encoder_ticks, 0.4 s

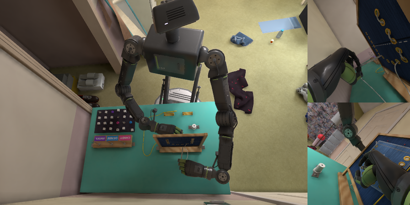R joints 32 19 -54 93 105 -40 -74, 393 131 136, 6 71 -70, -6 70 71, 5, tips 17 32 106, 18 62 108, 7 43 74, -10 41 66, -21 39 60. L joints 48 26 -24 42 120 -92 -89, 547 171 167, -3 -75 -66, -9 66 -75, 0, tips 18 -38 106, 20 -52 108, 6 -45 63, -10 -43 56, -22 -42 51. Torso joints 438. Base. Camera 642 204 1206, -35 -25 -91, -30 94 -14
2407,2261,1431,3103,3244,1597,1203,5,17,32,106,18,62,108,7,43,74,-10,41,66,-21,39,60,2592,2343,1777,2528,3412,996,1032,0,18,-38,106,20,-52,108,6,-45,63,-10,-43,56,-22,-42,51,438,0,0,2048

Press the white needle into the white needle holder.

2407,2261,1431,3103,3245,1597,1202,5,17,32,106,18,62,108,7,43,73,-10,40,65,-21,39,59,2593,2343,1777,2528,3412,996,1032,0,20,-45,103,21,-43,100,6,-44,63,-10,-42,56,-22,-42,51,438,0,0,2048
